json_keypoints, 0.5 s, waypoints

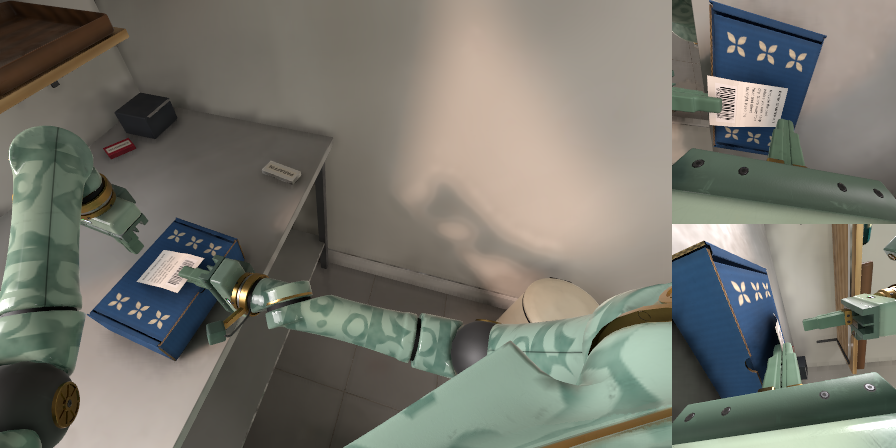R 520 59 110, 75 64 -17, 13 11 99, 0. L 599 127 145, 6 -2 -100, 76 65 3, 0. Base. Camera 136 -35 622, 55 -29 -78, -47 -88 0
{"right": {"points": [430.0, -17.8, 130.0, 518.4, 58.2, 99.7, 521.0, 60.3, 119.5]}, "left": {"points": [592.0, 128.6, 264.7, 606.3, 133.1, 145.2, 591.1, 120.1, 144.6]}, "base": [0.0, 0.0, 0.000]}

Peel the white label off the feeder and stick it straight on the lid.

{"right": {"points": [438.3, -11.1, 115.3, 526.7, 64.9, 85.0, 529.4, 67.0, 104.7]}, "left": {"points": [586.4, 124.0, 213.2, 600.8, 128.4, 93.7, 585.7, 115.4, 93.1]}, "base": [-0.1, 0.2, -0.001]}
